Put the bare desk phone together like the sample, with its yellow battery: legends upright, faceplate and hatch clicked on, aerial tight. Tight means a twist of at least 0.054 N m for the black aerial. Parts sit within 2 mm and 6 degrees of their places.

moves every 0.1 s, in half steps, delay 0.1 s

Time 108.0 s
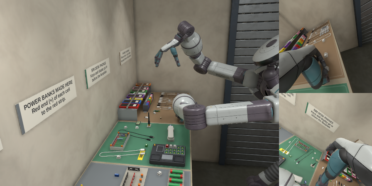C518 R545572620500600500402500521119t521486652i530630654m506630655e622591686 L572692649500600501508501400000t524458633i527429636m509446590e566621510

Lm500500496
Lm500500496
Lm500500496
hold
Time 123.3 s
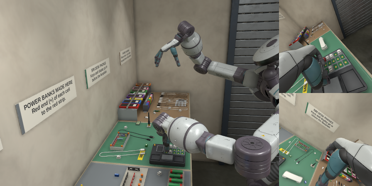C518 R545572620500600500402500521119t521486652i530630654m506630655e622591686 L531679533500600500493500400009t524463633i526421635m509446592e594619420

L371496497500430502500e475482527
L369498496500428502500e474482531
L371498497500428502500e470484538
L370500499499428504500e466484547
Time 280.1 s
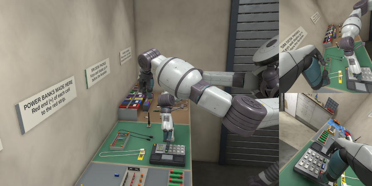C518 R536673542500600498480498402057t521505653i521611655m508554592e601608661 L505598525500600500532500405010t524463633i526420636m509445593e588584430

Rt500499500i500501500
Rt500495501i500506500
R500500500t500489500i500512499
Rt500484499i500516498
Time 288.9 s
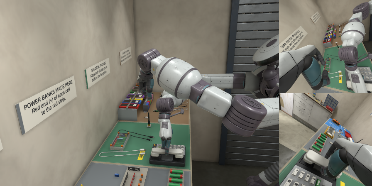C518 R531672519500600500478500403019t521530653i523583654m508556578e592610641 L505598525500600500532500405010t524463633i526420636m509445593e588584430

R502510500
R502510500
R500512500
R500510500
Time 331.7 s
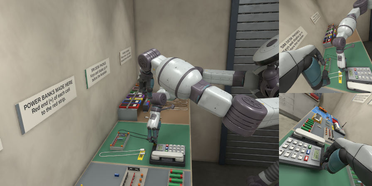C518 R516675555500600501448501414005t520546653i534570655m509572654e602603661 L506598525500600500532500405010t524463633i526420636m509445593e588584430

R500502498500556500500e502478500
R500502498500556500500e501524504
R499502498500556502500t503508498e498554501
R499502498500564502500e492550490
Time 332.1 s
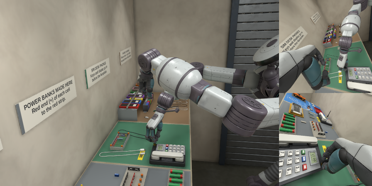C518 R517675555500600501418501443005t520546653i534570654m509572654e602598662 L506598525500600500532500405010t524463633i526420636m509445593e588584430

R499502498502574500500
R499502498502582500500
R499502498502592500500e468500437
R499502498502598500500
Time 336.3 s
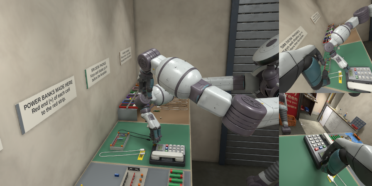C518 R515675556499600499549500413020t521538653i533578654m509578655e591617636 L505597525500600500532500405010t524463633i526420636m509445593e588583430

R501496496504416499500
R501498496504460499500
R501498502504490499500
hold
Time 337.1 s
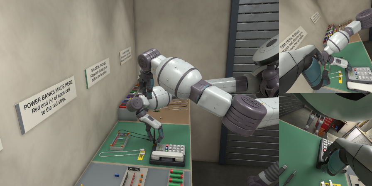C518 R515675555500600500589500454017t522539653i533577654m509576655e587615612 L505598525500600500532500405010t524463633i526420636m509445593e588584430

Rt500505500i500496500m500494499
Rt500500499i500496500m500494499
Ri500496500m500499499
Ri500495500
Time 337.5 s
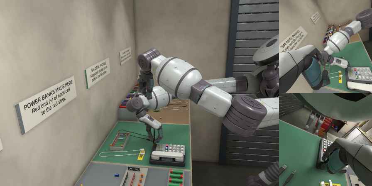C518 R516675555500600500589500454010t521542653i534572654m509571655e587615612 L505598525500600500532500405010t524463633i526420636m509445593e588584430

Ri500495500
Rt500499500i500495500
Rt500501500i500499499
Rt500505499i499499499m500498499
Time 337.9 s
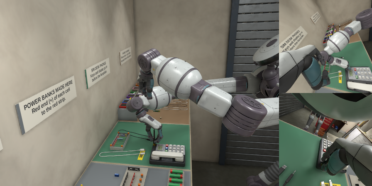C518 R516675555500600500589500454009t521541653i534568655m509572654e587615612 L505598525500600500532500405010t524463633i526420636m509445593e588584430

Rt501508498i499498498m500496498
R498500500500522500500m500496499e502498527
R500500502500562500500t500504499m500497499
R501500502500590502500t500504499e522512629
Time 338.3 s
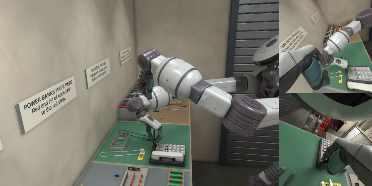C518 R515675555500600501586501449006t522543652i534569654m509571654e587615614 L505598525500600500532500405010t524463633i526420636m509445593e588584430

R501500504498600501500t500505499i499496499m500497499
R501500504498600501500t500506499e541502636
R501500502498598501500i499495499m499496499
R501500502496592501500m499495498e540476605
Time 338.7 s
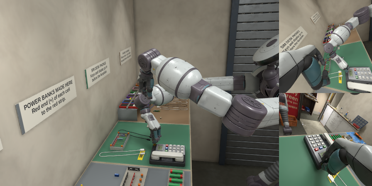C518 R516675555500600503532502405006t522544652i534569654m509571654e593616641 L506598525500600500532500405010t524463633i526420636m509445593e588584430

R501500502495582503500t500506498i499494498m499494498e532452580
R501502504497574503500t501507498
R501500504498568501500e522440543
R501500502498560501500
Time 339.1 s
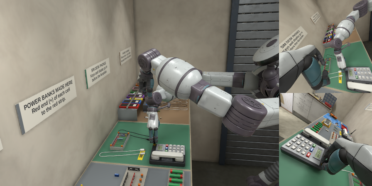C518 R516675555500600502470502405005t521544652i534568654m509571654e600607658 L506598525500600500532500405010t524463633i526420636m509445593e588584430

R501502502500556502500
R501500502500554502500
R501500502500554502500e502464499
R501502502501554502500e503504505
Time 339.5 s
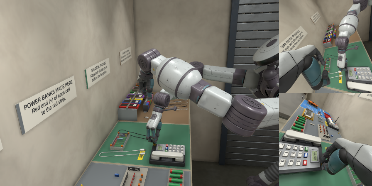C518 R516675555500600501429501430005t522544652i534568654m508570654e602593660 L505598525500600500532500405010t524463633i526420636m509445593e588584430

R501502502501556502500e497544503
R502502500500562500500e494572499
R502502500502578500500e486582480
R500502500502592500500
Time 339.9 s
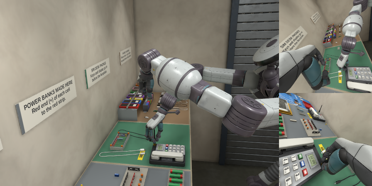C518 R516675555501600500405501468005t522544652i534568654m508570654e601606660 L505598525500600500532500405010t524463633i526420636m509445593e588584430

R500502498503598503500
R500500498503600503500e462508414
R500500498504600501500e461502402
R500500498504588501500e467492409
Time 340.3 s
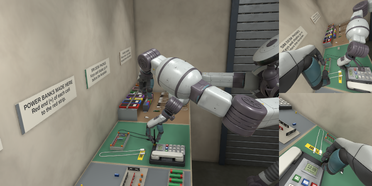C518 R516675555500600499405500531005t522544652i534568654m508570654e596609649 L506598525500600500532500405010t524463633i526420636m509445593e588584430

R500500498504552501500
hold
Rt500506499
Rt500505499i499496499
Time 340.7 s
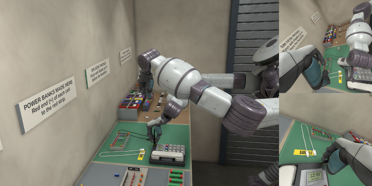C518 R516675555500600500426500567005t521544652i534568654m508570654e591608637 L505598525500600500532500405010t524463633i526420636m509445593e588584430

Rt500503499i499497499m500497499
Rt500501500i500499500m500499500
Rt500500499i500501500m500501500
Rt500499500
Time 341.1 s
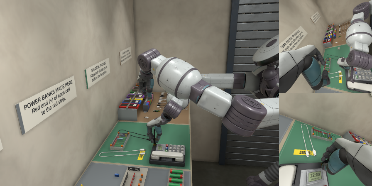C518 R516675555500600501426500567008t521543653i534570655m508572655e591608637 L506598525500600500532500405010t524463633i526420636m509445593e588584430

Ri500501500m500501500
Rt500499500i500501500m500501500
Rt500496500i500504500m500504500
Rt500495500i500509499m500508499
Ri500510499m500508499
Ri499506500m501504500
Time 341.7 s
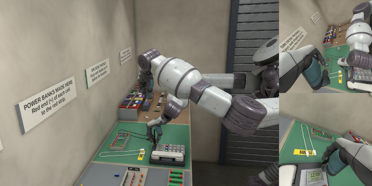C518 R516675555500600501426500567017t521539653i534575654m508577654e591608637 L505598525500600500532500405010t524463633i526420636m509445593e588584430

R500500500500486500500i499502501m501500501
R500500500500444498500i499499501e518486554
R501500502499406498500m500499500
R503498505498394500500i500499500e539490598
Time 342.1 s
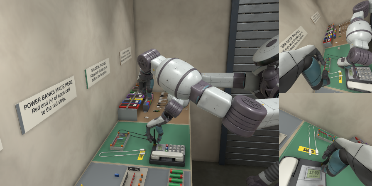C518 R516675554501600502410500544021t521538653i533579655m509579655e593607641 L505598525500600500532500405010t524463633i526420636m509445593e588584430

R503500505496398499500
R500500502496410499500e533490566
R498500501496420499500e525482547
R498498501496426499500e519486533
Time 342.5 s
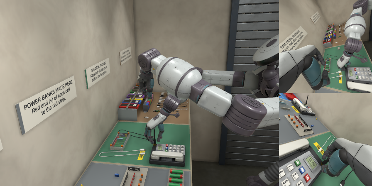C518 R516675555500600502406501467021t521537653i533578655m509578654e601603660 L506597525500600500532500405010t524463633i526420636m509445593e588584430

R500502502496432499500e513478522
R497498503496440499500e506466508
R498498501496442499500
R498500500498442500500
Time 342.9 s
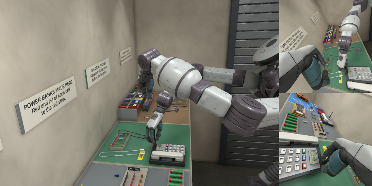C518 R516675556500600502428501431021t521537653i533578655m509578654e602599662 L506598525500600500532500405010t524463633i526420636m509445593e588584430

R498502500499440498500
R498500500499438498500e490550481
R498502500499438498500
R499500498499434498500
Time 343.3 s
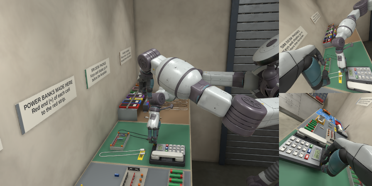C518 R516675556500600501466501406021t521537653i533578655m509578654e601608660 L505598525500600500532500405010t524463633i526420636m509445593e588584430

R500502498500424498500e472538437
R499502498500416498500
R497500497500406498500e459512391
R499500496502398499500
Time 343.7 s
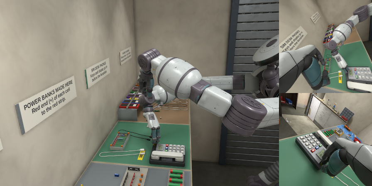C518 R516676556499600500533500406021t521537653i533578655m509578654e593618642 L505598525500600500532500405010t524463633i526420636m509445593e588584430

R499498496502394499500
R501500496505394497500e467480341
R501498496505422497500
R500496498504464499500
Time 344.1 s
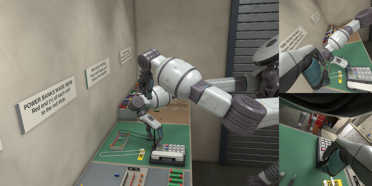C518 R515675555500600499585499447021t521537653i533578655m509578654e588616619 L505598525500600500532500405010t524463633i526420636m509445593e588584430

hold
hold
hold
R499500498
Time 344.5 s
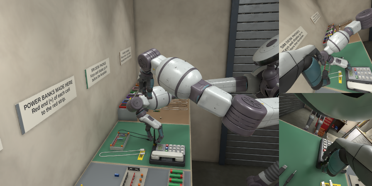C518 R516675556500600500589500454021t521537653i533578655m509578654e587615612 L506598526500600500532500405010t524463633i526420636m509445593e588584430

Ri500497500m500498500
Rt500503501i500495500m500495500
Ri500495500m500495500
Rt500504501i500494500m500495500
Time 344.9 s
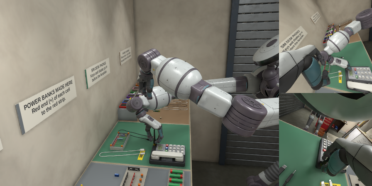C518 R515675555500600500589500454015t521539653i533574655m509575655e587615612 L505598525500600500532500405010t524463633i526420636m509445593e588584430

Rt500505500i500494500m500495500
Rt500506500i500494500m500495500
Rt500506500i500499500m500495500
Rt500503499i499497499m500499499
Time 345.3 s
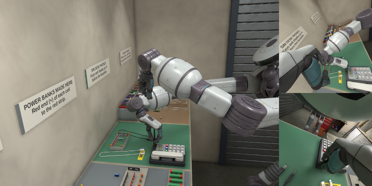C518 R515675555500600500589500454008t521543654i534570656m509571655e587615612 L506598525500600500532500405010t524463633i526420636m509445593e588584430

Rt500506497i499495498m500498498
Rt500507497
R500500500500508500500
R500500500502546500500m499497499
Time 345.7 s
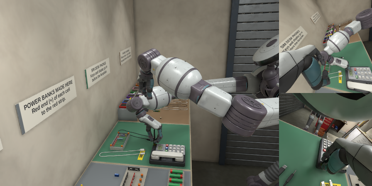C518 R515675555500600500589500454006t521543653i534570655m509570654e587615612 L505598525500600500532500405010t524463633i526420636m509445593e588584430

R502500500500582500500e519512616
R503500503498598501500
R504500501498600501500t502508498i499495498e538506639
R504500501498598501500t503509498m500497499
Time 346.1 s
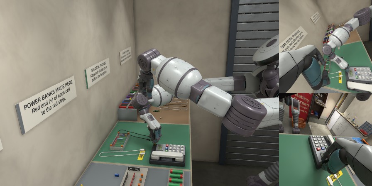C518 R516675556500600502547502412005t520544653i534569655m508570654e590617632 L505598525500600500532500405010t524463633i526420636m509445593e588584430

R504500499497594503500t503510497e542480613
R504500499495586503500e535458591
R504500499495576503500
R505500497498570501500e523446547
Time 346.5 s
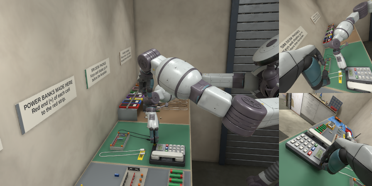C518 R516675556500600502481502402005t520544653i534569655m509569654e598612654 L505598525500600500532500405010t524463633i526420636m509445593e588584430

R503500497498562501500
R503500497500556502500e511438515
R503500497500556502500
R503500497500556502500e502456499
